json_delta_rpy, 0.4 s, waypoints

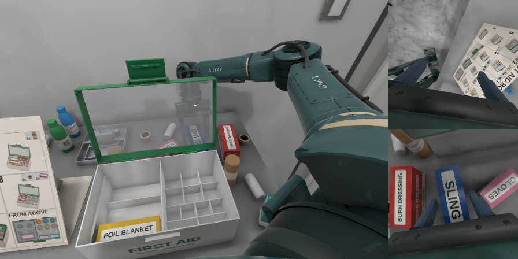R 451 -350 58, -41 19 -89, 43 90 0, 68. L 431 334 376, 0 1 -100, 94 -34 0, 110. Base. Head -39 41. Camera 95 -53 492, 59 -48 -66, -63 -78 0

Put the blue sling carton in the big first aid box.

{"right": {"position": {"x": -0.1, "y": 0.0, "z": 0.1}, "rotation": {"roll": 0.0, "pitch": -0.1, "yaw": -0.1}, "grip": 0.59}, "left": {"position": {"x": 0.1, "y": -0.2, "z": 0.1}}, "base": {"forward": -0.1, "left": 0.2, "turn_left": 0.0}, "head": {"pan": 0.1, "tilt": 0.0}}
